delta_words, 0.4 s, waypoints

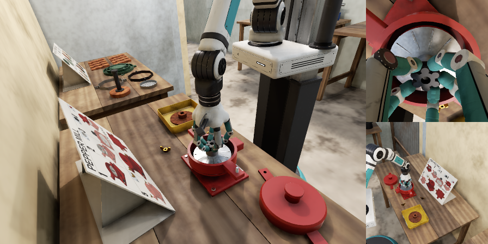R 47 416 503, 1 100 0, -27 0 96, 29, tips 0 -24 144, 19 -12 144, 18 12 143, -4 22 143, -28 -1 145. Camera 517, -5 54 84, 99 10 0

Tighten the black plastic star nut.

R right 1 up 2 near 1 cw 1 open 3t500497500i502499500m501502500r497501500l497498500
